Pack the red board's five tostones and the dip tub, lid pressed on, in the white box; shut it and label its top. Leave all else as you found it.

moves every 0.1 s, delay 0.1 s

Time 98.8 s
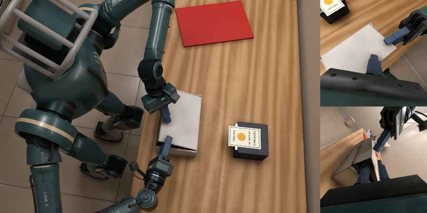C565 R506746332531508595533406497024e419742253 L507742348526587457415500448000e503673443

R496500468
R496500468499500500500 L500501500
R497497476492498501500 L498504500
R498494486483496502500 L497508500
R499493490479495502500 L496513501
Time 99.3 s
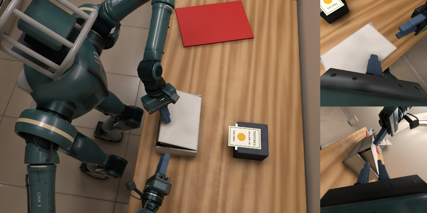C565 R505745318528520594534406510024e416737252 L506743348526587457415500448000e503673442

R499493490478494501500 L496516501
R499493490478494501500e516485499 L496517501
R499493491478494502500e518485500 L497516500
R499494492479495502500e519484501 L497514500
R500495494479495501500 L498511500
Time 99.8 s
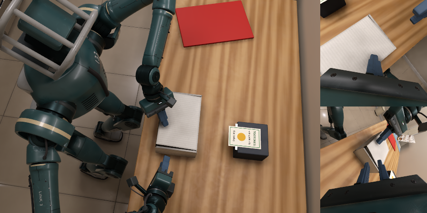C565 R504741313517556581533419549024e424729251 L504751349526587457415500448000e505675439

R500496496479494501500 L499508500
R501496499479494501500 L500506500
R502498502480495502500 L500504500
R502499505480495502500 L500500501
R503501507480494501500 L500488501
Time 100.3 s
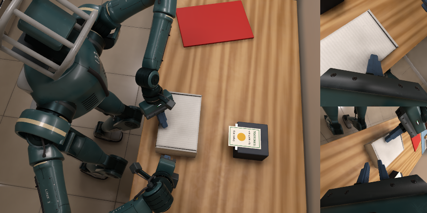C565 R505739312508583555529445579024e437723254 L504754349526587458415500448000e505676439

R503501510480494501500 L501477501500502500500
R503501512480494501500 L502475506502511498500
R504502513481494501500 L504480512505521496500
R505502513481495501500 L505488516507527496500e503509525
R504502513481495501500e526479519 L506495518508530496500
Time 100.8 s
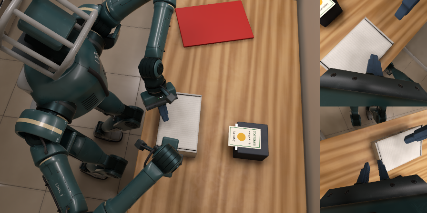C565 R507740318502598522519478596024e452715262 L505744353518588457404506472000e505677449

R504501512482495501500e522474519 L506498518508531495500
R504500510484495501500e517473518 L506499519507531495500
R502500505491497501500e510482512 L506499518507531495500
L506499519508531495500
R500501500500500500500 L506498519508531494500
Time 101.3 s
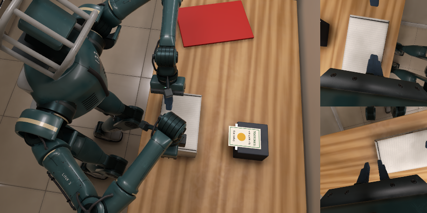C565 R508740322500600500513500599024e459705269 L509743363504593464406515529000e508685458

L506498519507531495500
R500500501 L506499520508531495500
L507499519508531495500
L507498519508531495500
L507498520507531495500e500502502
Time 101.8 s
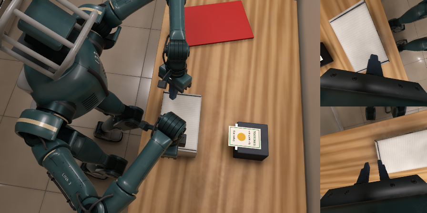C565 R508741323500600500513500599024e459705269 L512742374495597478439515578000e509690461

L508498520507531495500e499500502
L508498520508531495500
L508498519508531495500
L508498519507531495500
L508498518507528495500
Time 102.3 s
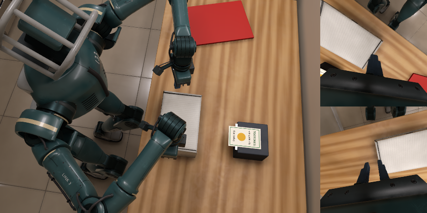C565 R508741323500600500513500599024e459705269 L516741384496600494492506600000e509691462

L507499515506524496500
L504499509504514498500
hold
hold
hold
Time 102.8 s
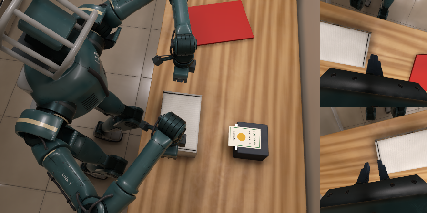C565 R508741323500600500513500599024e459705269 L518740388499600500515500599000e509692463

hold
R510500506505511495500 L500500503500500500512
R521500512510522489500 L500501506
R527500515513527486500 L500501507
R528500516514529485500 L500501507e496497507
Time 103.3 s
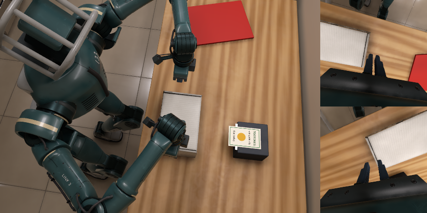C565 R517741328518598511542482589024e459707268 L518741391499600500515500599012e509692464

R529499516514530485500 L501500506e497499507
R530498515514531484500 L501500506e498501506
R530499515515531484500 L500501506
R529499514515530485500 L500501506500500499500
R529498513514530485500 L500501505
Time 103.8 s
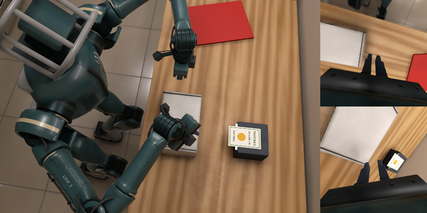C565 R531740335549586516570450551024e459710268 L518741394500600500515500599012e507692468

R529499512514530484500 L501500505
R530503511513529484500
R530508508511528485500 L500500501
R528515504508523487500
R525520500504516490500
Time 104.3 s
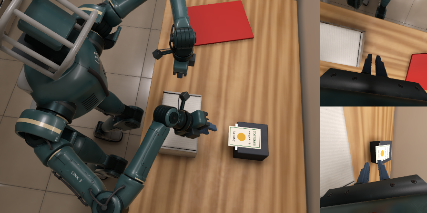C565 R547743340575566500566425502024e468716276 L518741395500600500515500599012e507692469

R520519498501511493500
R514515498500507495500
R507509499500504497500
hold
hold
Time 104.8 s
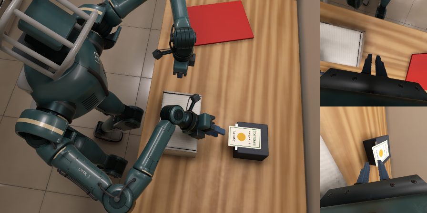C565 R553750339579560491560420493024e471721279 L518741395500600500515500599012e507692469

hold
hold
R507505500500501500500
R515510500500502500500
R518511501
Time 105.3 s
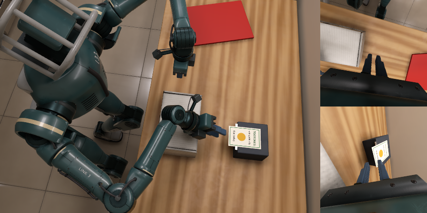C565 R556752339579560490560420493024e472722281 L518741395500600500515500599012e507692469

R517507500500501500500
R515503499
R513501498
R507500499
hold
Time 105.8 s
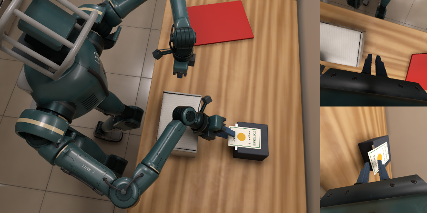C565 R563754339579560490560420492024e475723285 L518741395500600500515500599012e507692469

hold
R500500500500500500476
hold
hold
hold
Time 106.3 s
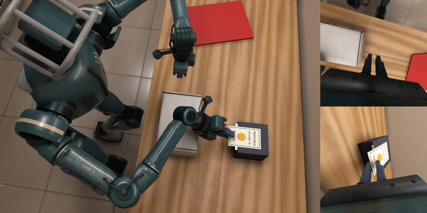C565 R563754339579560490560420492006e475723285 L518741395500600500515500599012e507692469

hold
hold
hold
hold
hold
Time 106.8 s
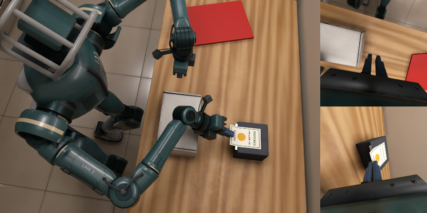C565 R564752339580559489558419493002e475723284 L518741395500600500515500599012e507692469

hold
R498506500
R496499501
R493491501
R488483502
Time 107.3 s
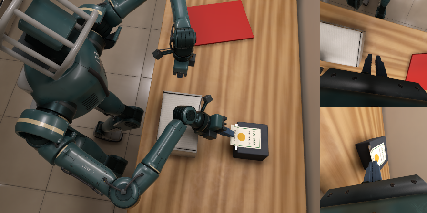C565 R563751339580559490559419493000e475721284 L519741395500600500515500599012e507692469

R487476501
R488473502
R486472502500499501500
R480471503500496500500
R475473503500491500500
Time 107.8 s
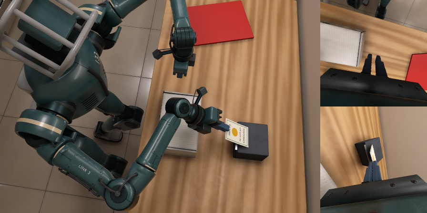C565 R555736340579560492560420494000e472714281 L518741395500600500515500599012e507692469

R473480504500482500500
R473487505500474499500
R475494505500470499500
R476498505500468500500e469505472
R477500506501467500500
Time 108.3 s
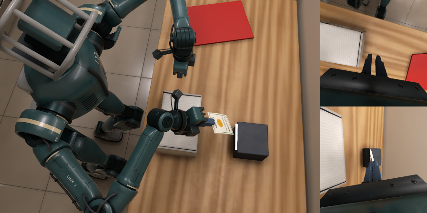C565 R541730343575560528556420521000e458714267 L518741395500600500515500599012e507692469

R477500506501467499500
R477502505502467498500
R476502505503468498500
R476503505504468498500
R475504506504467497500
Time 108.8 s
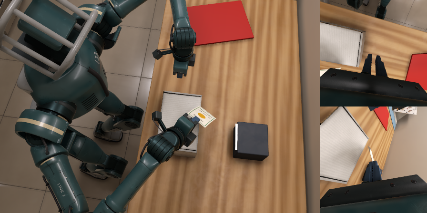C565 R528731345547555568533417545000e449722260 L518741395500600500515500599012e507692469

R475506505505467497500
R476508505505469497500
R482514503505478497500
R489521501504487498500
R495524497503494499500
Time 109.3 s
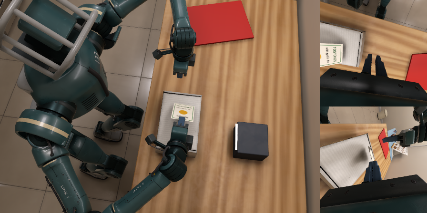C565 R517738347513546588507411546000e449734261 L518741395500600500515500599012e507692469

R499522496 L500500498
R500520495 L501502488
R500519495 L501504475
R500517495 L502507464500499500500
R499515496 L502508458
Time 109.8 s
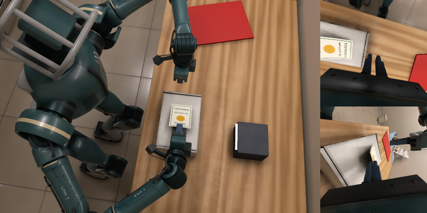C565 R517748345513545588506411545000e446740261 L519742386500600500514500599012e510692460

R499509498 L502508455e509497457
L502508456e507498457
L501513464e506504465
L500519474e505507475
L500521484e504509485
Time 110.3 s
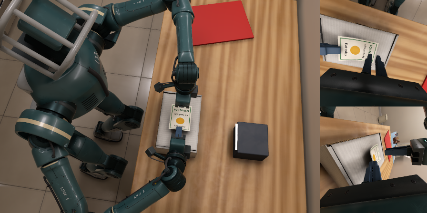C565 R517750344513545588506411545000e445741261 L520749365500600500514500599012e514693440

L500518492e503508493
L499516497e502506498
L499511500
L499507500
hold
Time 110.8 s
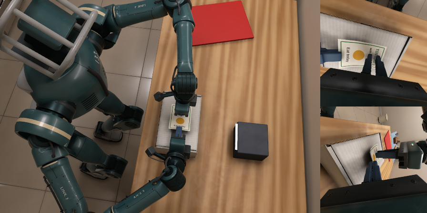C565 R517750344513546588506411545000e445741261 L520755363501600499514500599012e515695438

hold
R500500500500500500524
R500499499 L500504500
R500497492
R498494483
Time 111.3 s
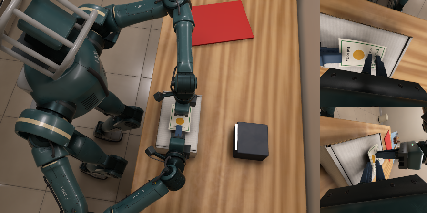C565 R517750344513546588506411545020e445741261 L520755362501600499514501599013e515695438

R497489474e489491492 L500504503501500501500
R496484472e490488492
R496478469 L500499502
R496474467 L499494500
R495472466 L499490493
